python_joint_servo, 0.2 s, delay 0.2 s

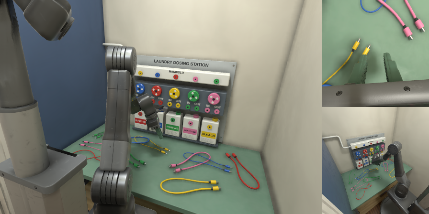R joints -18 31 98 -31 54 106, 536 -1 144, 14 -40 -91, -93 -37 1, 29. Torso joints 416. Base. Camera -345 -300 663, 89 31 -35, 34 -94 4
arm.servo_j([-0.316, 0.548, 1.716, -0.548, 0.939, 1.854])
arm.gripper.move(0.029)
torso.move(0.416)
base.move(0.000, 0.000, 0.000)

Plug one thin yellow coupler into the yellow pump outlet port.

arm.servo_j([-0.340, 0.891, 1.331, -0.613, 1.342, 2.342])
arm.gripper.move(0.025)
